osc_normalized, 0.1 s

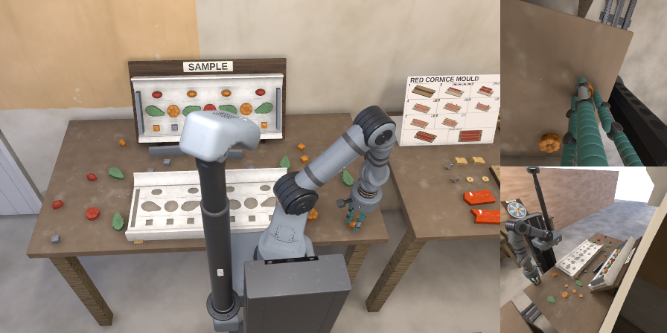R 292 -330 21, 0 -1 -100, -61 -79 1, 31. Base. Camera -488 156 1314, 64 -7 -76, -9 -100 2

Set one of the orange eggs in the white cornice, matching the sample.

[0.001, -0.001, 0.012, 0.000, 0.000, 0.000, 0.63, 0.000, 0.000, 0.000]
